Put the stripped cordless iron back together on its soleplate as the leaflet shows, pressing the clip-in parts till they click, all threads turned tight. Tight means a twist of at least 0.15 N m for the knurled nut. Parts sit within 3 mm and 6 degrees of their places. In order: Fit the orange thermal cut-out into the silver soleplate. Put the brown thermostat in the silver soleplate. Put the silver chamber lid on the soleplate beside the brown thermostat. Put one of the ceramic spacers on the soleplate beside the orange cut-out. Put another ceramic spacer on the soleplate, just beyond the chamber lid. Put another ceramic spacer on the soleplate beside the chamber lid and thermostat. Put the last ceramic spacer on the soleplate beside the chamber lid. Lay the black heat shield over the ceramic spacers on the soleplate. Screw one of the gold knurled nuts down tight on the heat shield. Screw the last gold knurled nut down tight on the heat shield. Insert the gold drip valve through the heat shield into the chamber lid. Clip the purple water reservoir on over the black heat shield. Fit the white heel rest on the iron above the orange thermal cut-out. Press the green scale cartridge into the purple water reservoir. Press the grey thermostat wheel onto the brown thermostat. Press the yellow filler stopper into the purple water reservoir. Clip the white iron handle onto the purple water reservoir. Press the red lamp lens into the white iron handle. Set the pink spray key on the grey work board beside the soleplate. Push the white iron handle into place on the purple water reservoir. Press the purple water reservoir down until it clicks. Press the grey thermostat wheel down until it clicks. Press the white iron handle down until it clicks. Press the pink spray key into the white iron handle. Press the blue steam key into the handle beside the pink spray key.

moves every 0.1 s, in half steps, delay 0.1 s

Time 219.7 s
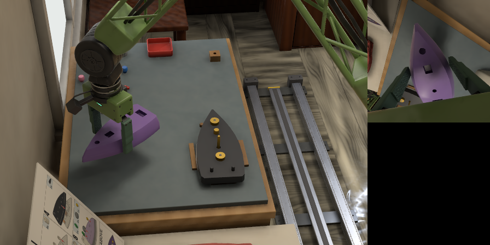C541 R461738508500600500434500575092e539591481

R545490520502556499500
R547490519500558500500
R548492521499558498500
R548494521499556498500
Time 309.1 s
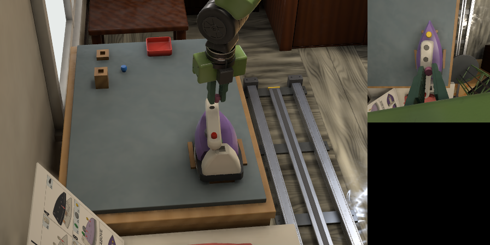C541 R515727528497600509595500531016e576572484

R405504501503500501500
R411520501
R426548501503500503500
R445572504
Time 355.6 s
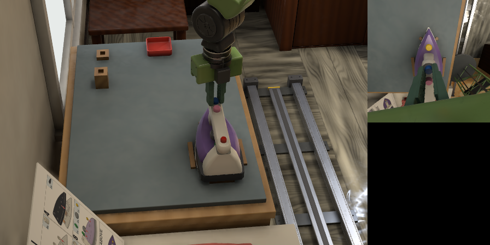C541 R519738536500600500594500534016e570578496

R499498498
hold
hold
R500500500
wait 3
R500500500500500500510
hold
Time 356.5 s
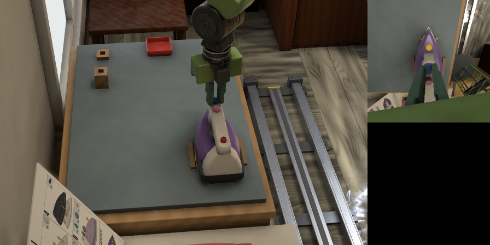C541 R519738536500600500594500534016e570578497

hold
hold
R499492498
R499466498
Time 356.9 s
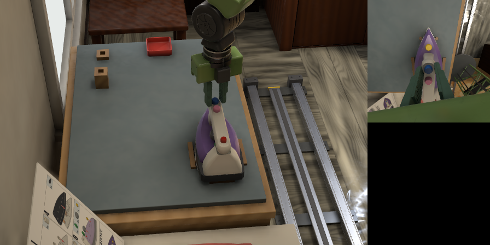C541 R519737536500600500594500534026e571578496

R501436497500500500525
R506412498
R512402493
R523406482
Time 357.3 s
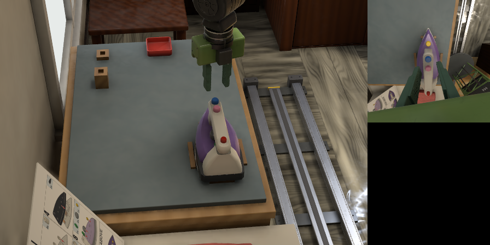C541 R520719535500600500594500534049e583571487

R534428473
R541468469
R537500474
R518506486
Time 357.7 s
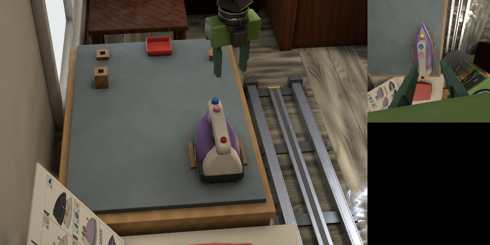C541 R528710529500600500594500534051e594566478

hold
hold
R500502500
hold
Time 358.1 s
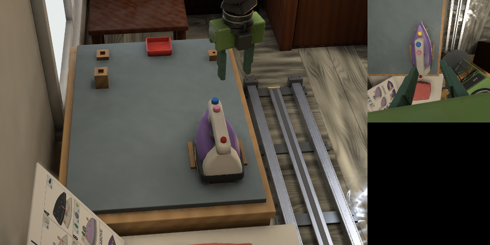C541 R529710528500600500594500534051e594565478

hold
hold
hold
hold
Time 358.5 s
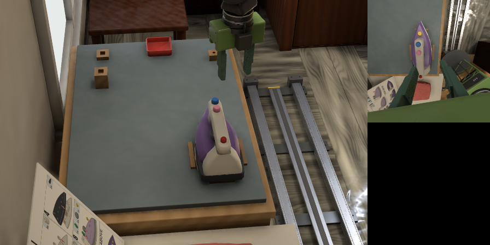C541 R529710528500600500594500534051e594565478

hold
hold
hold
hold
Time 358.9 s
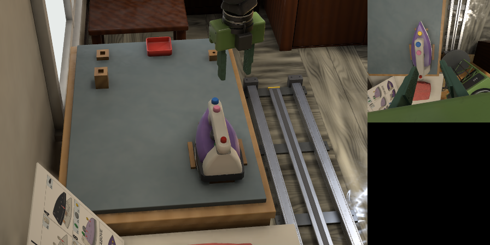C541 R529710528500600500594500534051e594565478

done
